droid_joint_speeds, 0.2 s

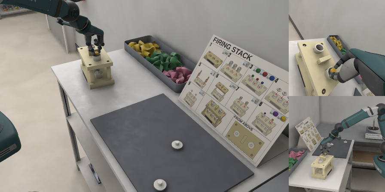R joints 1 8 111 24 0, 586 5 158, 0 0 -100, 100 -2 0, 7, tips 15 31 125, 16 61 126, 6 45 65. Torso joints 490. Base. Camera -92 -845 688, 62 52 -59, 65 -76 0

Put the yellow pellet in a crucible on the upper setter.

[0.00, 0.00, 0.00, -0.01, 0.00, 1.00, -0.004, -0.029, 0.005, -0.004, 0.019, 0.009, 0.000, 0.000, 0.000, 0.000, 0.000, 0.000, 0.00]
